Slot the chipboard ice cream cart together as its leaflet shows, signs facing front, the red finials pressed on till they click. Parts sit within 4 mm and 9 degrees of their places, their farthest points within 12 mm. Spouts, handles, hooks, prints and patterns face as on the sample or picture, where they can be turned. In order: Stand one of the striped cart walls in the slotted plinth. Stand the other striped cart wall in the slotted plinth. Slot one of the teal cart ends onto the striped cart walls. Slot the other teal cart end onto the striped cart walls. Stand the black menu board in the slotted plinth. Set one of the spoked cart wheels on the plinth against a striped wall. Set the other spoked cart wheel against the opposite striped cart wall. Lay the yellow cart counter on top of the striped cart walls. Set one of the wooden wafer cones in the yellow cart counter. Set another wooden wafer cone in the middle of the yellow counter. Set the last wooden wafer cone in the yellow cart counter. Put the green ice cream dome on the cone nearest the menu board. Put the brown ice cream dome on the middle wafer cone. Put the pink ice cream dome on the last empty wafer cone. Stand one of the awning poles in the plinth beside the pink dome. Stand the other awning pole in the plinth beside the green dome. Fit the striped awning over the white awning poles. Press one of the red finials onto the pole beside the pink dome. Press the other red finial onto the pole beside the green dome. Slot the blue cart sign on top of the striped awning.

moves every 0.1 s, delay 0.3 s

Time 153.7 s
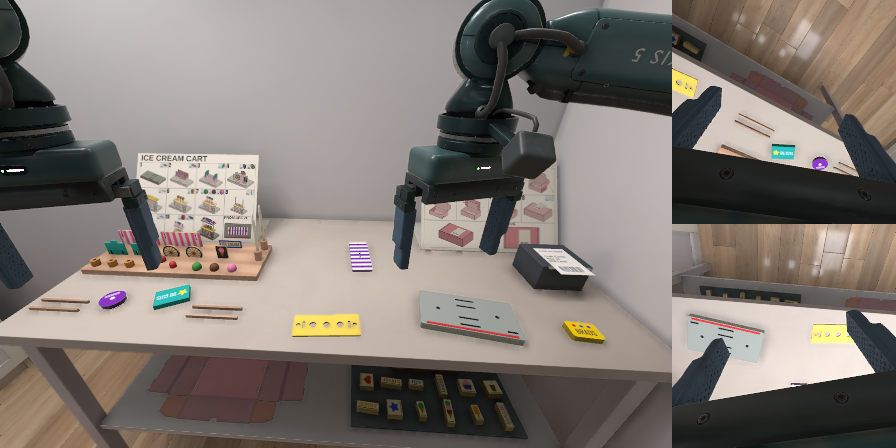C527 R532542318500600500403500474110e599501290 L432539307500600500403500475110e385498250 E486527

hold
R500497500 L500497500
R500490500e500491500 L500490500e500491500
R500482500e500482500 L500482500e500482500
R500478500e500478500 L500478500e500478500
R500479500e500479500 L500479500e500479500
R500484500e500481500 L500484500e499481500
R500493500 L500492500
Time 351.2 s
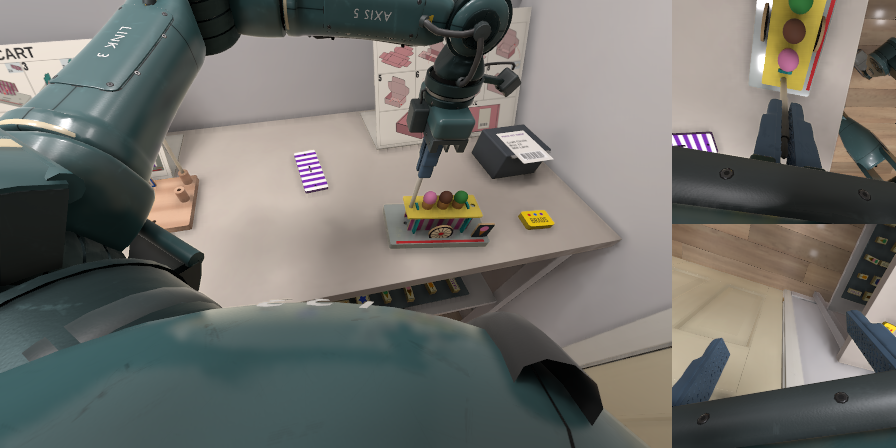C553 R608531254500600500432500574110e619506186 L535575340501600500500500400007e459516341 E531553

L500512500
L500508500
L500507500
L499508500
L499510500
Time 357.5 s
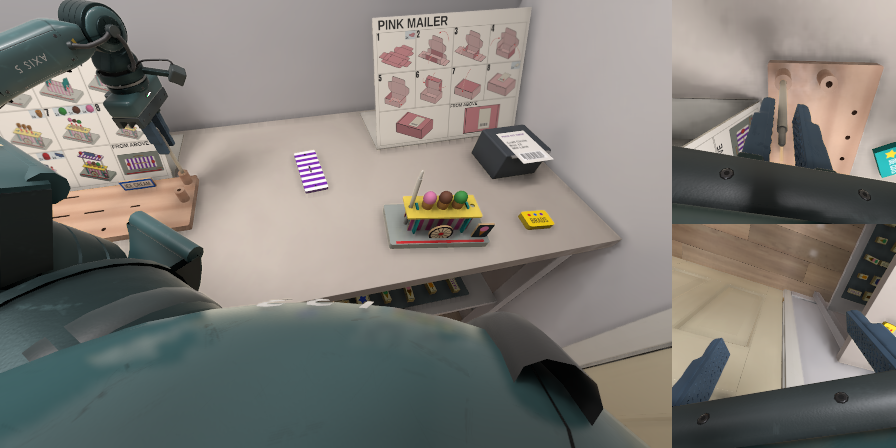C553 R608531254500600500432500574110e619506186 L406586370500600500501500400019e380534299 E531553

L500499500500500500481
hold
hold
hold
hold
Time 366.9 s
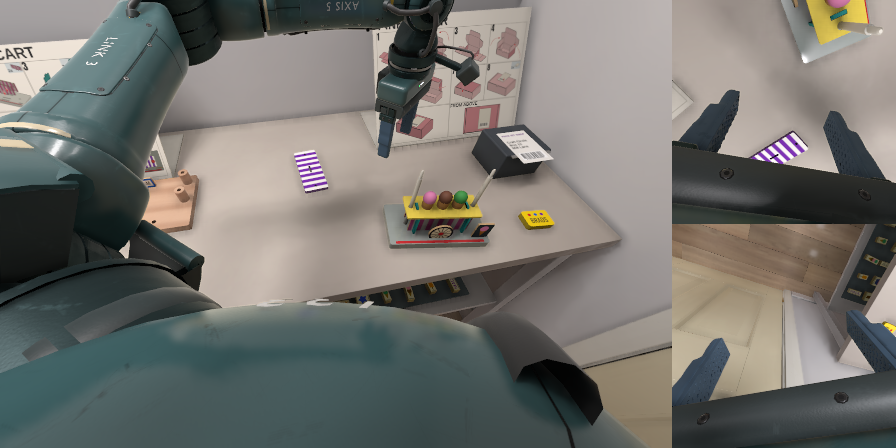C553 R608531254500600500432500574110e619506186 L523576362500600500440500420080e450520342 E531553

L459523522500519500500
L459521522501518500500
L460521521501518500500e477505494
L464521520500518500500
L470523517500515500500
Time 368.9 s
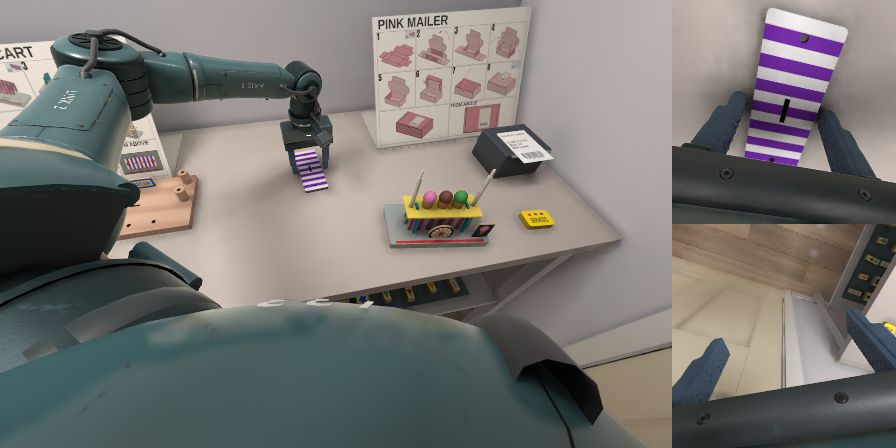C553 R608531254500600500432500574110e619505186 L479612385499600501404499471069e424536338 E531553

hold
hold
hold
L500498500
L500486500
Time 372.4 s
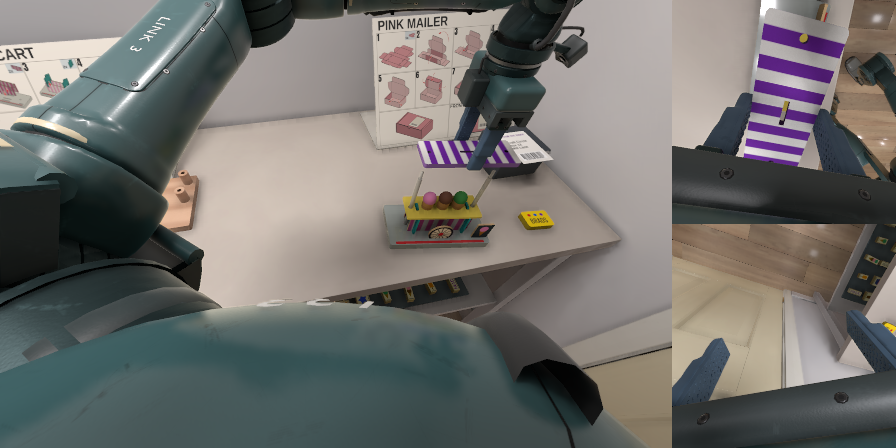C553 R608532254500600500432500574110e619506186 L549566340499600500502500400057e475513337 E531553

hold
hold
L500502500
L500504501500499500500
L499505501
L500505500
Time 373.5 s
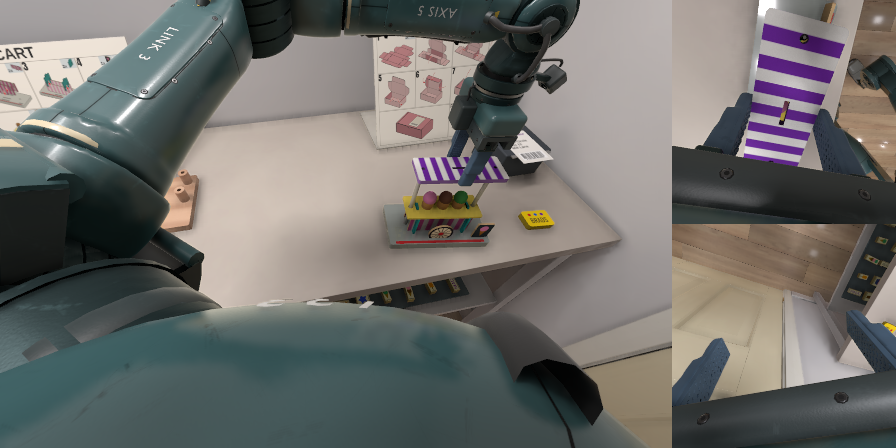C553 R608531254500600500432500574110e619506186 L549573340499600500503500400057e475515337 E531553

L500504500
L500508500
L500511501
L500509501
L500507500
hold
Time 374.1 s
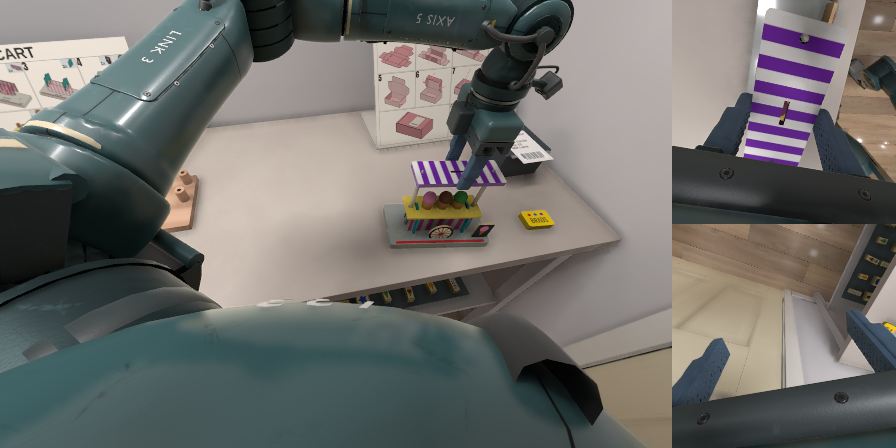C553 R608531254500600500432500574110e619506186 L549576340499600500503500400057e475516338 E531553

hold
L500504500
L500501500500500501515
L500500500
hold
hold
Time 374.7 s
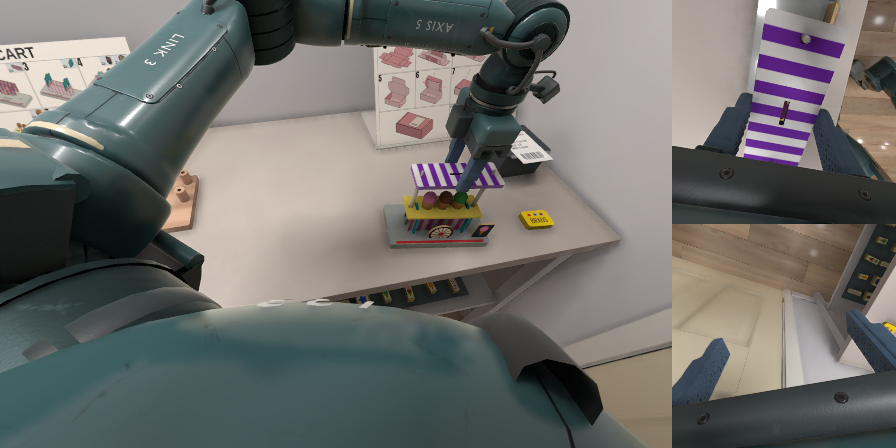C553 R608531254500600500432500574110e619506186 L550577340499600500503500400057e475517338 E531553

L499497500
L497486500
L491475500500500500468
L474479499
L456490499499500500500
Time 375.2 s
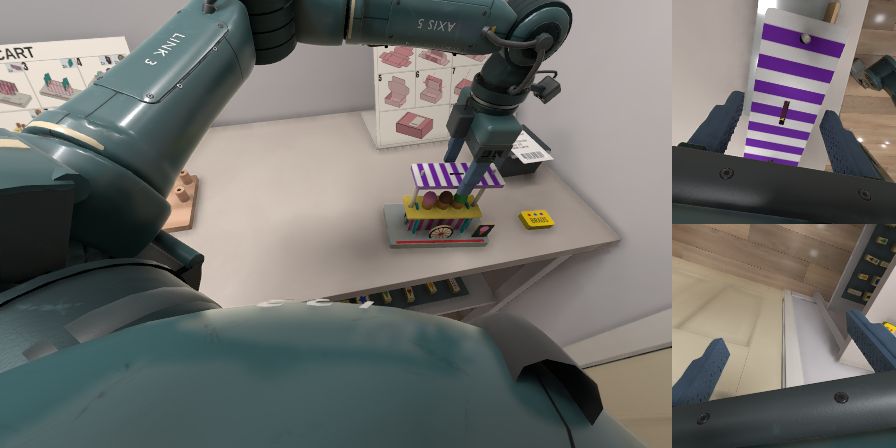C553 R608531254500600500432500574110e619506186 L550576340498600500503500400072e475517337 E531553

L447500499
L445505499
L445508498
L445508498500500500500
L444508499
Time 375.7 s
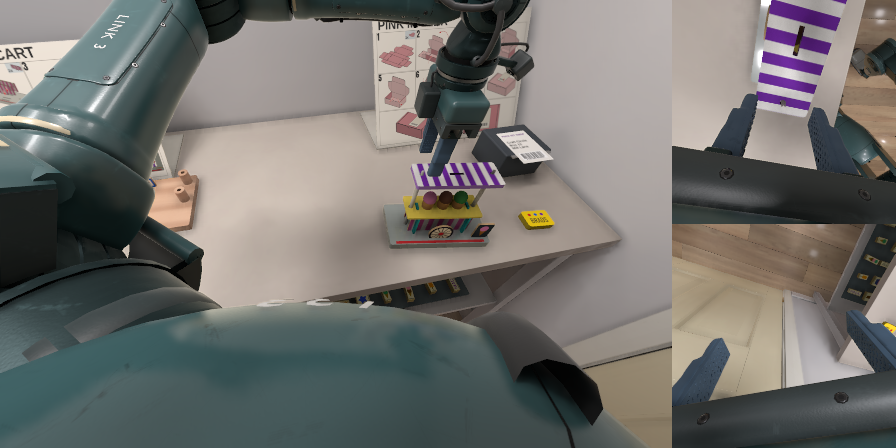C553 R608531254500600500432500574110e619506186 L533569340499600500503500400044e458513340 E531553

L446508499499501500500e446506489
L446508498
L446508498
L446508499
L446507499
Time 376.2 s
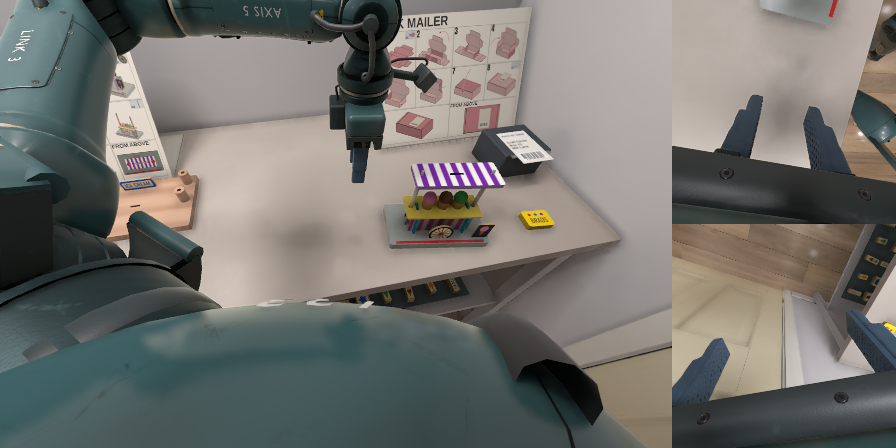C553 R608531254500600500432500574110e619506186 L503573339500600500502500400040e428516338 E531553

L446507498500500500500
L446508499
L447508499
L447507500
L447507500
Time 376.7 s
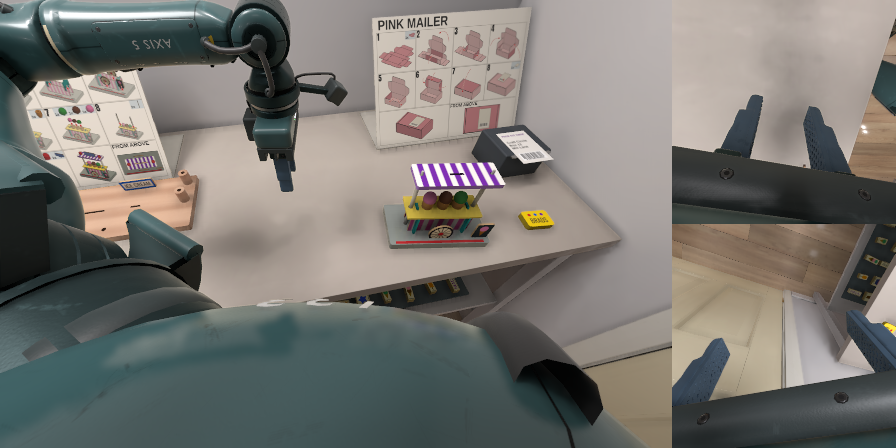C553 R608531254500600500432500574110e619506186 L473577339500600500502500400040e399525324 E531553

L446507500500501500500
L447507500e478519451
L447508500e484519454
L446508500e488518455
L446508500501500501500
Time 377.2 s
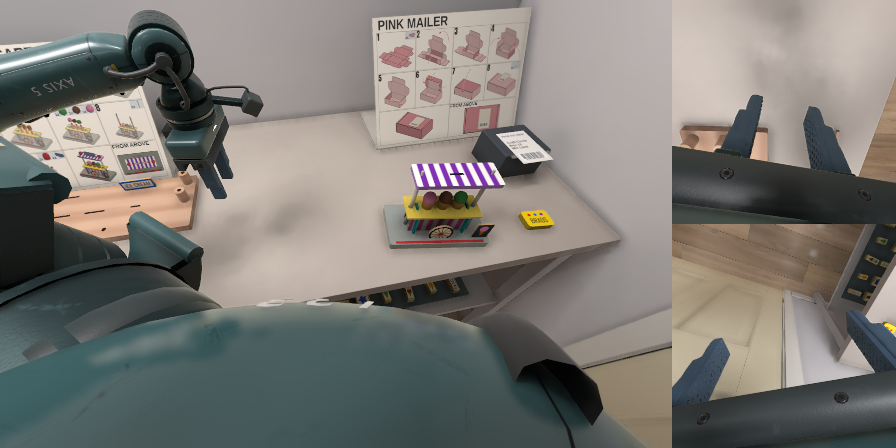C553 R608531254500600500432500574110e619506186 L443581338500600500502500400040e380535298 E531553

L447507500
L446507501e497508468
L445508501e499507473
L446508500e500504479
L445507500e500502482
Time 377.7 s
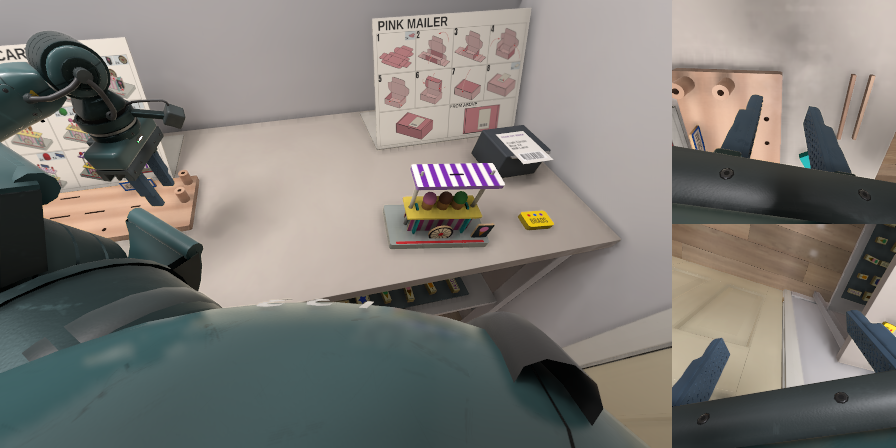C553 R608532254500600500432500574110e619506186 L413586337500600500502500400040e374543274 E531553

L446507501e500501487
L446508501e500500491
L445508501e500499495
L445507500e500499500
L445507500501501501500e499496505
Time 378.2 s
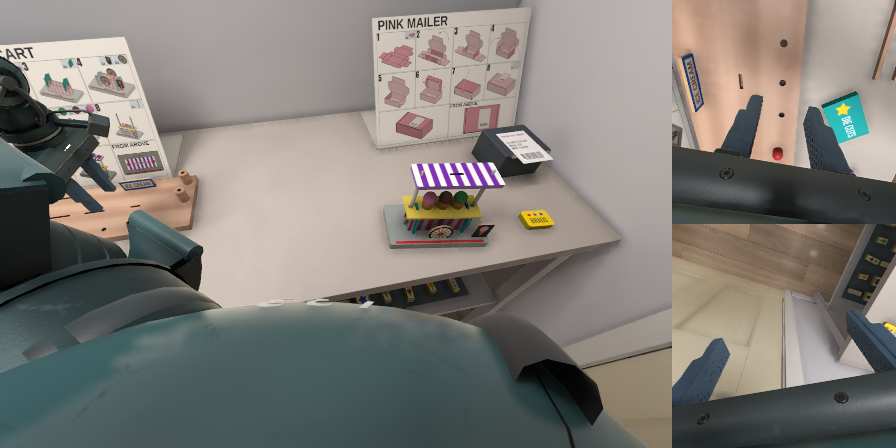C553 R608531254500600500432500574110e619506186 L383589337500600499502499400040e374545263 E531553

L446509501e499496508
L448511501e499498514
L462518501e500502513
L479522502
L491515501
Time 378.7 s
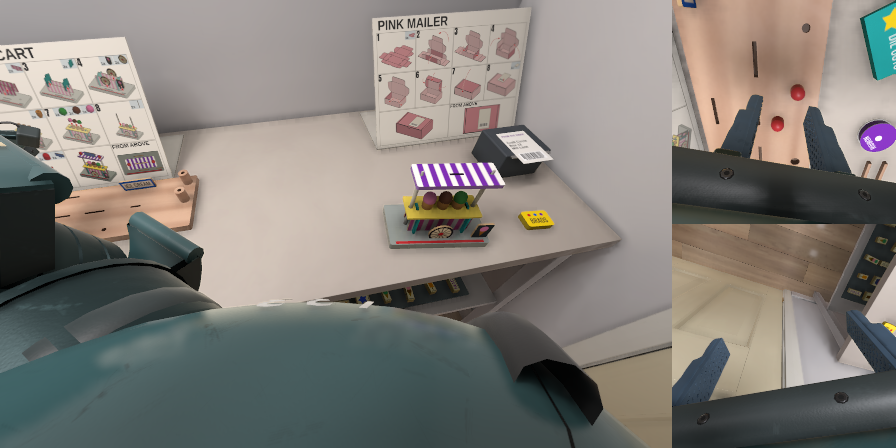C553 R608532254500600500432500574110e619506186 L353594336500600500501500400040e374544264 E531553

L498505501
hold
hold
L502508499500500500489
L504516497
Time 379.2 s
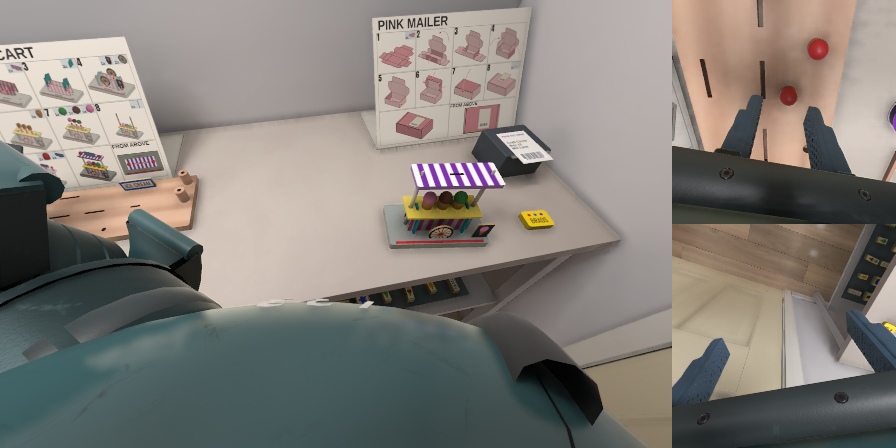C553 R608531254500600500432500574110e619506186 L342602336500600500501500400040e374545268 E531553

L503517498
L501513499
L500507500
hold
hold
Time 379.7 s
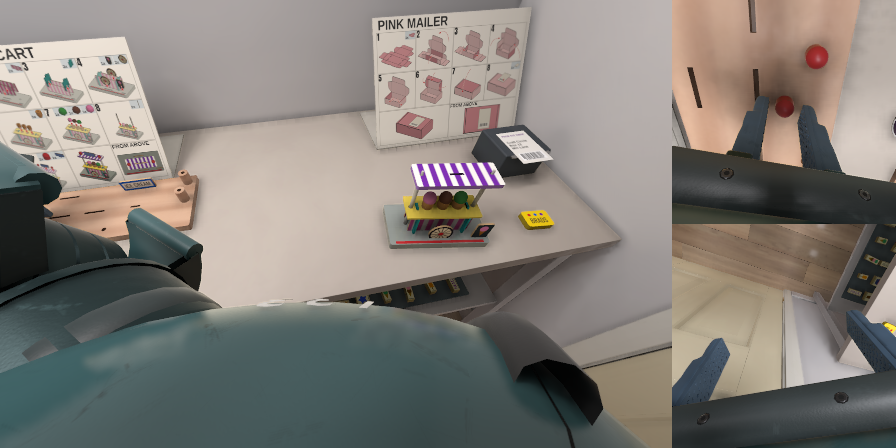C553 R608531254500600500432500574110e619506186 L343607335500600500501500400029e374546267 E531553

L500500500500500500471
hold
hold
hold
hold
hold
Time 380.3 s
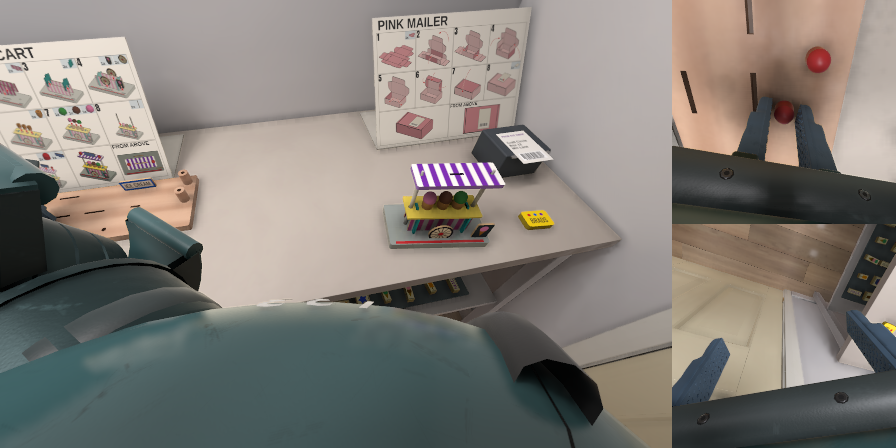C553 R608531254500600500432500574110e619506186 L343609335500600500501500400019e374546267 E531553

L501497500
L505487500e500500497
L513477500e499498495
L529476500e499497490
L544481500e500499488
L552486501e501501489
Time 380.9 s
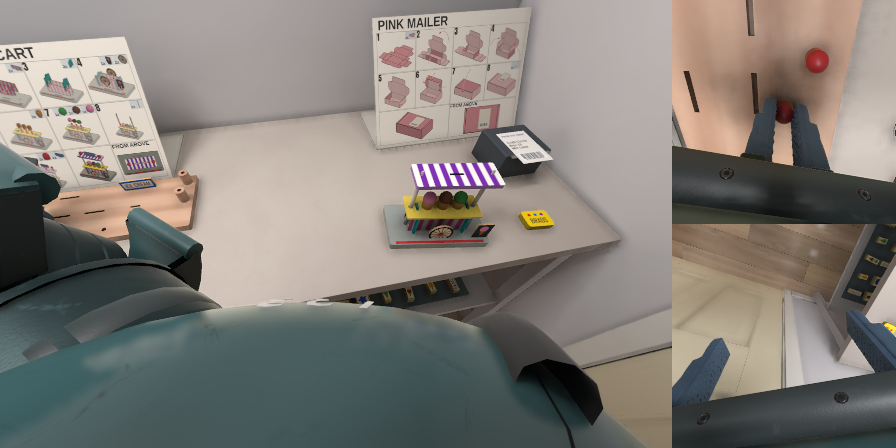C553 R608531254500600500432500574110e619506186 L344606335500600500501500400016e374546266 E531553

L554489501e500500496
L554490501e500501499
L554490500e500500503
L554490500e500500507
L554491500499500499500e500501512
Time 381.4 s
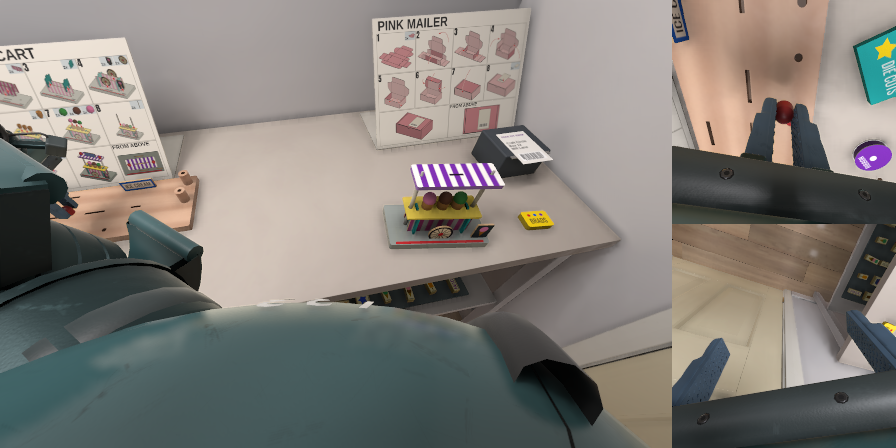C553 R608532254500600500432500574110e619506186 L366596336499600500501500400016e374545261 E531553

L554490500e500500517
L553489501e499497519
L553490500e500495524
L553490500e501495528
L553490500499500499500e503493534
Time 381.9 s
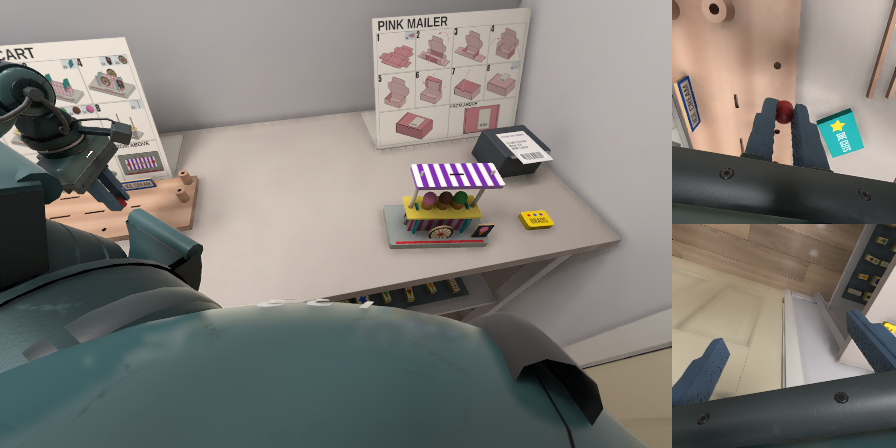C553 R608532254500600500432500574110e619506186 L395591336499600500501500400016e374546265 E531553

L552490501
L552490501
L552490500
L552490500
L552489500
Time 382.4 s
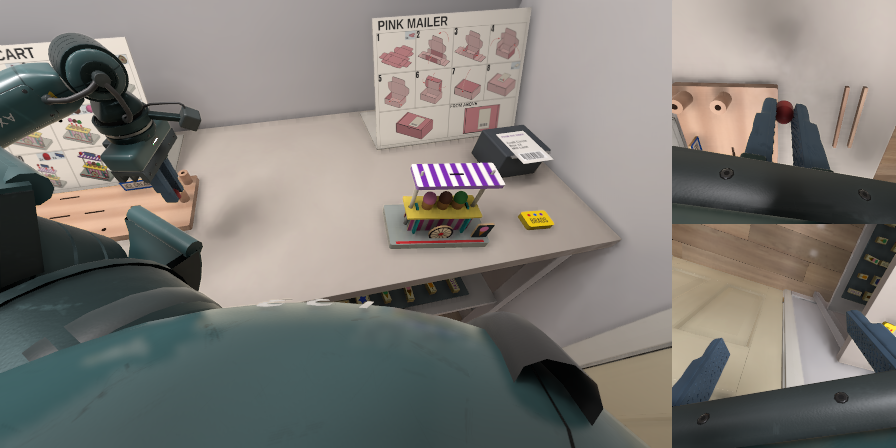C553 R608532254500600500432500574110e619506186 L424585337499600500501500400016e375542282 E531553

L552489501
L551490501499500500500
L551490501
L552490502e539477540
L551490502
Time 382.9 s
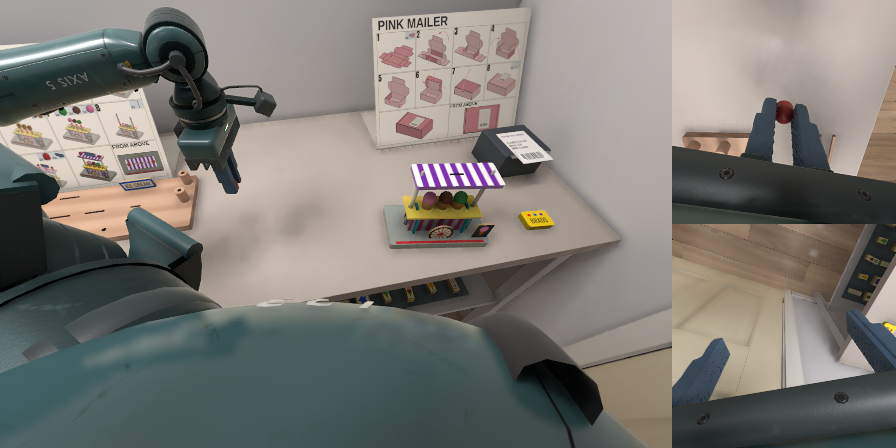C553 R608532254500600500432500574110e619506186 L453580338499600500501500400016e385531308 E531553

L552489502
L553490501
L552490501500500500500
L552490502
L552490502e551485514
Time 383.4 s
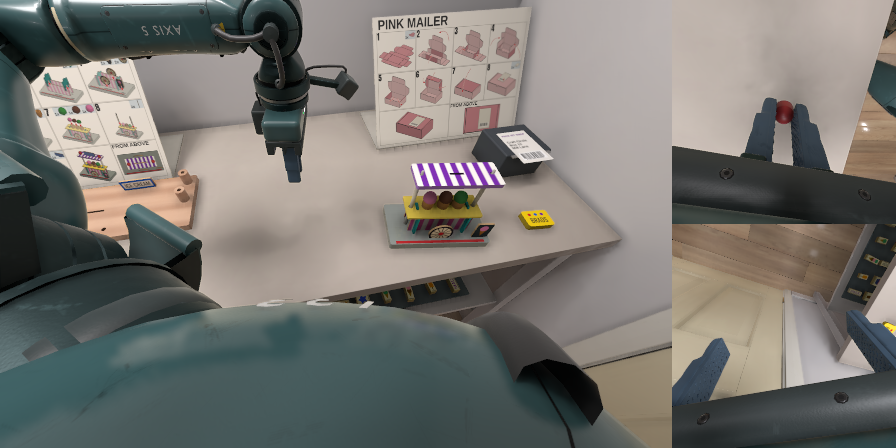C553 R608531254500600500432500574110e619506186 L482574339499600499500499400016e408520330 E531553

L552490502
L552489502
L553491502501500500500
L550494502
L537506501
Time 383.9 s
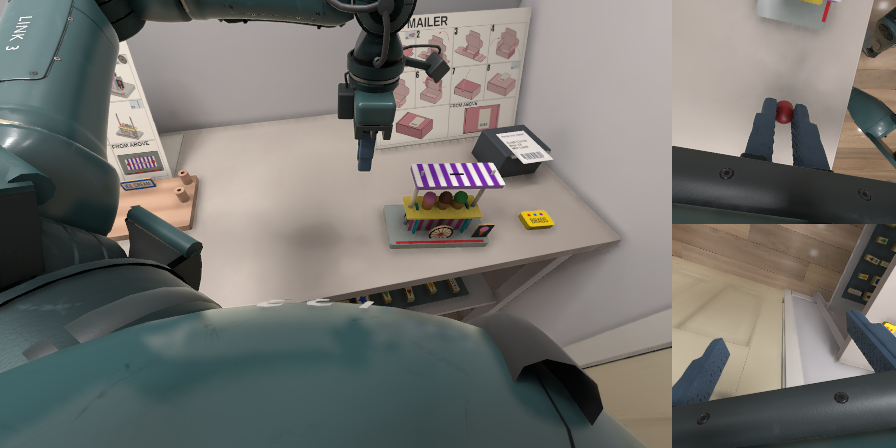C553 R608531254500600500432500574110e619506186 L511568339499600499500499400016e437512339 E531553

L522516501
L510513501
hold
hold
hold
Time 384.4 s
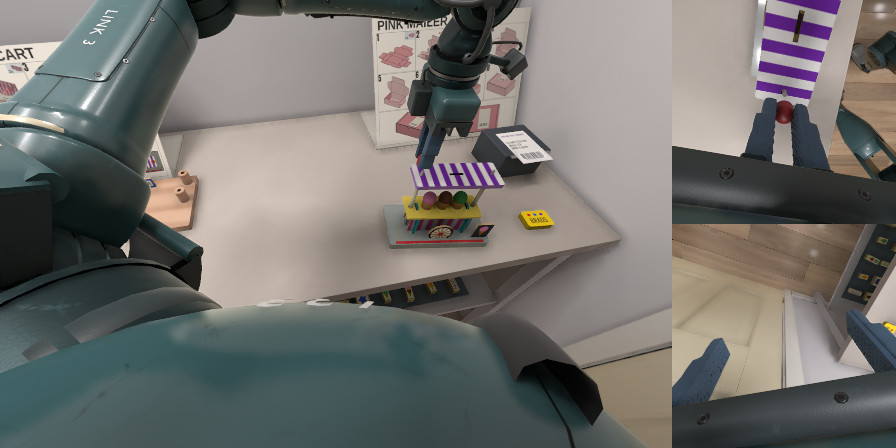C553 R608532254500600500432500574110e619506186 L534569340498600499500499400016e459512340 E531553

hold
hold
L499503500
L499505501501500499500
L500507501
L500507500
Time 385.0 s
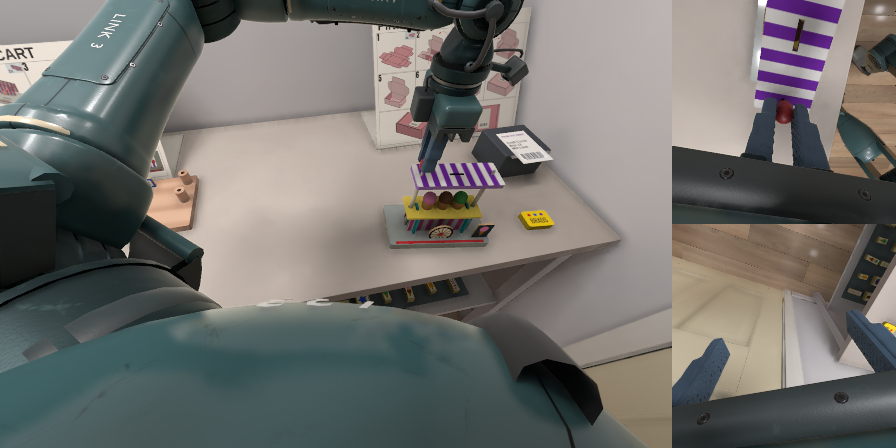C553 R608532254500600500432500574110e619506186 L535570340499600499500499400016e460512340 E531553

hold
hold
hold
L500504500
L499507500
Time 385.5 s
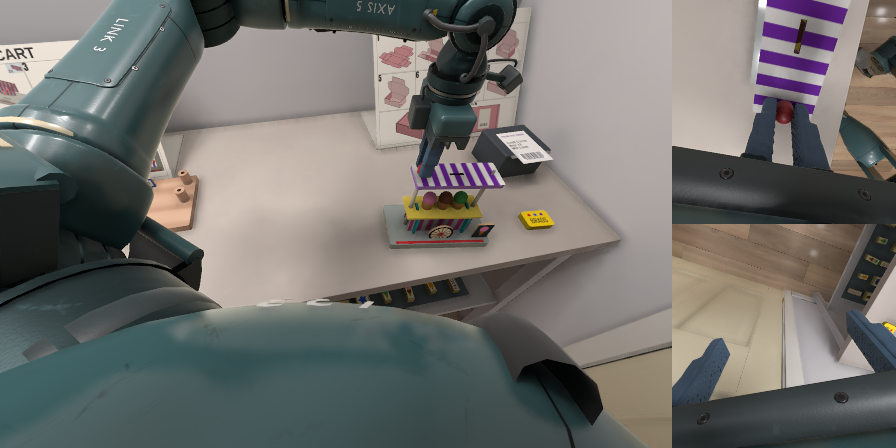C553 R608532254500600500432500574110e619506186 L534573340500600500500500400016e459514340 E531553

L499509500
L499510500
L499514500
L498517500
hold
hold
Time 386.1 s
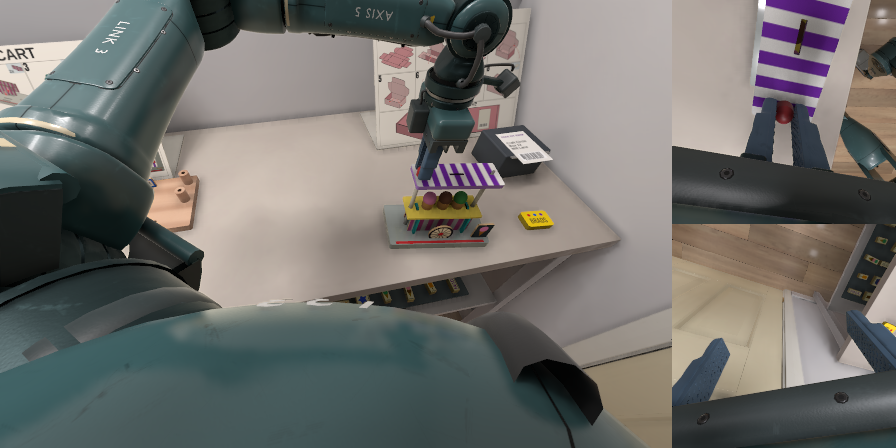C553 R608532254500600500432500574110e619506186 L535574340500600501500501400016e459515341 E531553

hold
L498511501e501501500
L498506500e502497499
L499503500e503498499
L500501500499500501512e502500500
